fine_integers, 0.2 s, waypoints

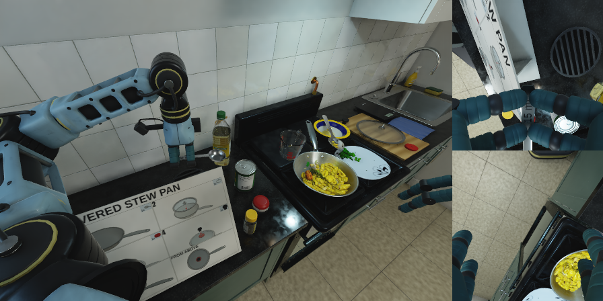R 526 -217 318, 0 0 -100, 0 100 0, 112, tips 19 -66 131, 19 66 131, -19 66 131, -19 -66 131. L 359 328 321, -1 1 -100, 72 69 1, 1, tips 19 9 108, 19 -8 107, -19 -8 107, -19 8 107. Base. Head 33 41. Camera 126 46 661, 63 41 -66, 54 -84 0
52622,-21746,31805,1,-31408,17,11170,1857,-6586,13115,1857,6568,13122,-1857,6568,13122,-1857,-6571,13121,35910,32761,32094,-12324,-28778,-161,72,1857,875,10754,1857,-818,10741,-1857,-758,10731,-1857,839,10738,0,0,0,5762,7141

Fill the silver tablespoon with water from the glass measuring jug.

52542,-21701,31859,0,-31414,25,11170,1857,-6583,13116,1857,6567,13123,-1857,6567,13123,-1857,-6567,13122,36083,32164,32080,-11837,-29035,-55,0,1857,717,10660,1857,-611,10624,-1857,-600,10624,-1857,686,10637,8,-7,-2,5745,7140
